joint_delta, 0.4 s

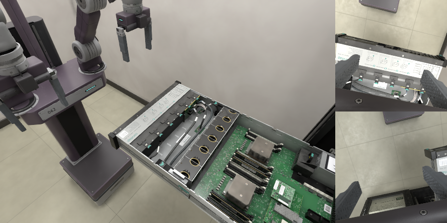R joints 0 20 60 0 100 0, 430 -189 319, 0 0 -100, 0 100 0, 110. L joints 0 24 46 0 110 0, 430 188 350, 0 0 -100, 0 100 0, 110. Torso joints 674. Camera 919 -263 692, -42 56 -71, 79 61 1

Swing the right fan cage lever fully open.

R501502497500502499500 L480496527502452510460
